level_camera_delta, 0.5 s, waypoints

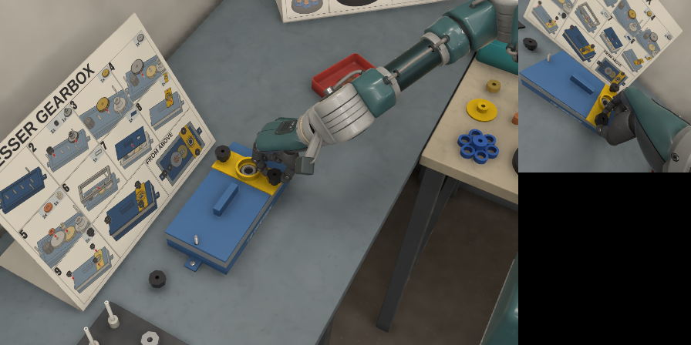R 30 968 738, 0 100 0, -89 0 45, 9, tips 14 31 124, 15 65 125, 7 44 63, -10 42 56, -22 42 51. Base. Camera 1043, 0 79 61, 100 0 0

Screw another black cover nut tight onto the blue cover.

R497499500500568500491t507542476i509456475m500500500r500501500l500500500 B500500500
